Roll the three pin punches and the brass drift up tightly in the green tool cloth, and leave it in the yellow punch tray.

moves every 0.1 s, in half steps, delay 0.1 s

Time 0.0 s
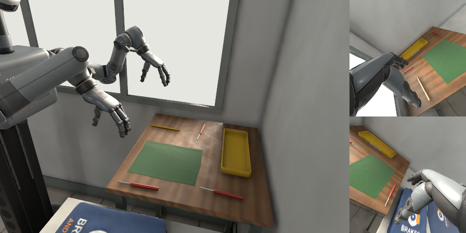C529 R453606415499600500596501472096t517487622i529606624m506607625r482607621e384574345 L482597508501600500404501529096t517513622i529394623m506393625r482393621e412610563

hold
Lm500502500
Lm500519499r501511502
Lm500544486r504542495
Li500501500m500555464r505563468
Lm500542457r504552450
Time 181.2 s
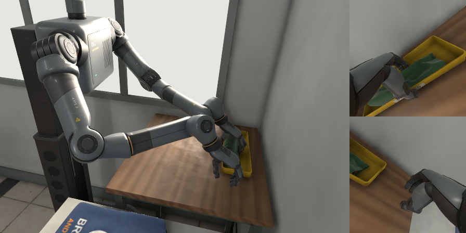C529 R553647405500600499596500473037t517520623i526573625m506573625r485574621e444604383 L574659465501600496403502523068t517495624i527411625m506411624r484410621e475602523

hold
Lt500504500i500496500m500496501r500496500
L500500500502498500500t500508500i501491500m500491501r499492500
L502498500m500491500e505496505
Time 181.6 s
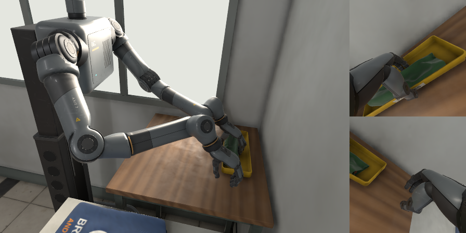C529 R553647405500600499596500473037t517520623i526573625m506573625r485574621e444604383 L574660465501600496403502523070t516496624i527410625m506410625r484410621e475603523

L504494499i500496500m500496500e509494509
L504492501e508494511
L502488500i500501500m500501500e508492513
L500480500e509492520
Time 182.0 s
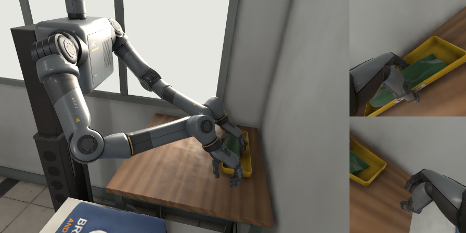C529 R553647405500600499596500473037t517520623i526573625m506573625r485574621e444604383 L575659465501600497402502522085t516503624i528402625m506402625r483403621e477602524

Re499494494 L500468500e512488526
L500452500e516486529
L498440502e510490526
L482438514e492508529
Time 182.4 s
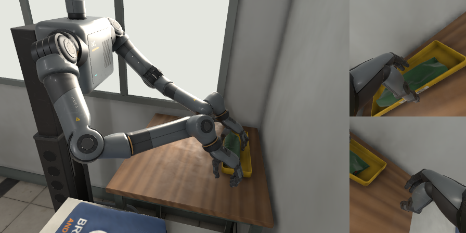C529 R553647405500600499596500473037t517520623i526573625m506573625r485574621e444603382 L575652465501600497402502522084t516504624i528403625m506403625r483403621e480599529

L464444527
L443462544500500500500
L429482557
L429492557
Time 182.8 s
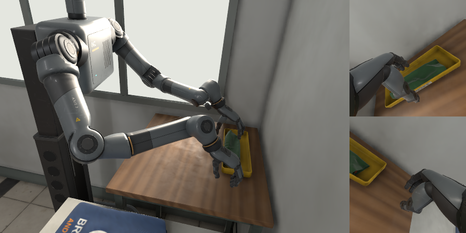C529 R553647405499600500596500473037t517520623i526573625m506573625r485574621e444603382 L567640471502600497402502522084t516503624i528403625m506403625r483403621e475603538

L441494546
L457496532
L471498520
L486500510
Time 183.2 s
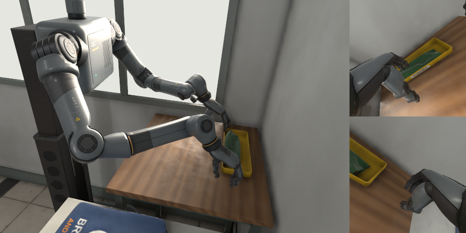C529 R553647406500600499596500473037t517520623i526573625m506573625r485574621e444603382 L554639481502600497402503522084t516503624i528403625m506403625r483403621e465608550

hold
hold
hold
hold
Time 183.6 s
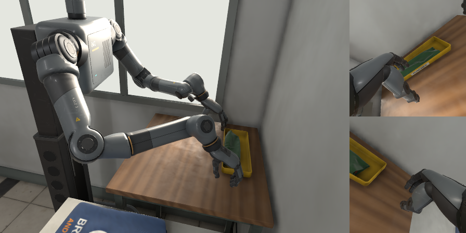C529 R553647405500600499596500473037t517520623i526573625m506573625r485574621e444603382 L553639482501600497402502522084t516503624i528403625m506403625r483403621e463609551

hold
hold
hold
hold
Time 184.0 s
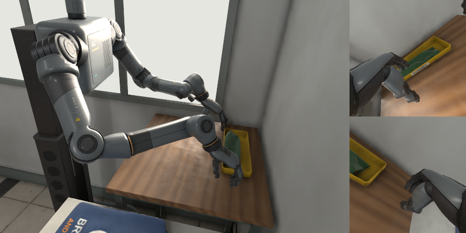C529 R553647405500600499596500473037t517520623i526573625m506573625r485574621e444603382 L553639482501600497402502522084t516503624i528403625m506403625r483403621e464609551

hold
hold
hold
hold
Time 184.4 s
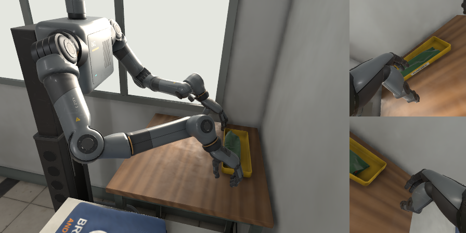C529 R553647405500600499596500473037t517520623i526573625m506573625r485574621e444603382 L553639482501600497402502522084t516503624i528403625m506403625r483403621e464609551

hold
hold
hold
hold
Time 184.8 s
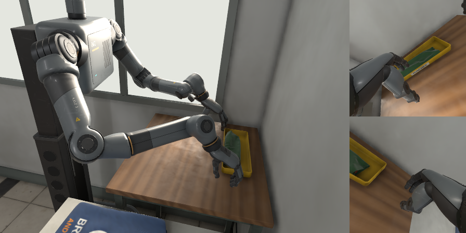C529 R553647405500600499596500473037t517520623i526573625m506573625r485574621e444603382 L553639482501600497402502522084t516503624i528403625m506403625r483403621e464609551

hold
hold
hold
hold
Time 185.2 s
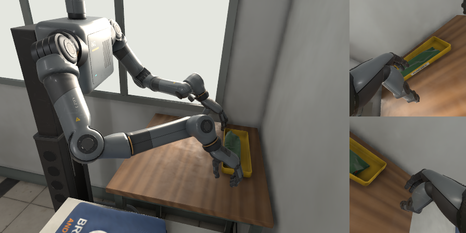C529 R553647405500600499596500473037t517520623i526573625m506573625r485574621e444603382 L553639482501600497402502522084t516503624i528403625m506403625r483403621e464609551

hold
hold
hold
hold
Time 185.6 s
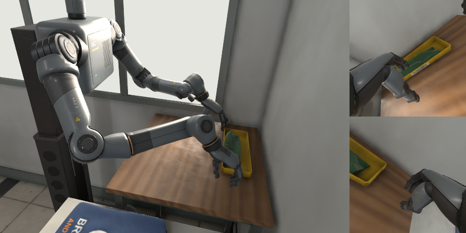C529 R553647405500600499596500473037t517520623i526573625m506573625r485574621e444603382 L553639482501600497402502522084t516503624i528403625m506403625r483403621e464609551

done
